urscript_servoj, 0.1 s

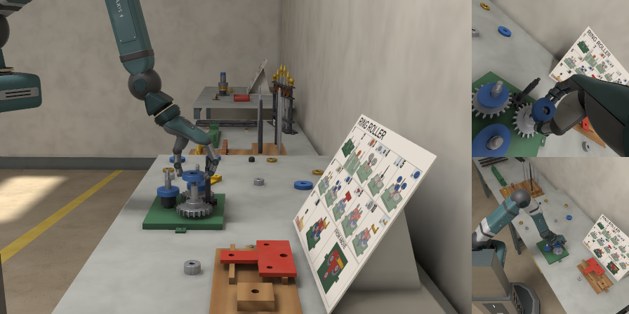R joints 68 45 122 -22 1, 260 -455 121, 0 2 -100, 36 -93 -2, 49, tips 15 11 124, 24 76 126, 6 75 125. Torso joints 769. Base. Camera -705 -1114 437, 85 48 -23, 50 -87 1
servoj([1.1883, 0.7820, 2.1212, -0.3915, 0.0184])
rq_move(124)
set_thumb([0.015, 0.011, 0.124])
set_index([0.024, 0.076, 0.126])
set_middle([0.006, 0.075, 0.125])
set_torso([0.769])
set_base([0.000, 0.000, 0.0000])

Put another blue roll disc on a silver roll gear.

servoj([1.1893, 0.8419, 2.0988, -0.4305, 0.0182])
rq_move(163)
set_thumb([0.016, 0.028, 0.123])
set_index([0.023, 0.067, 0.124])
set_middle([0.006, 0.067, 0.123])
set_base([0.000, 0.000, -0.0002])
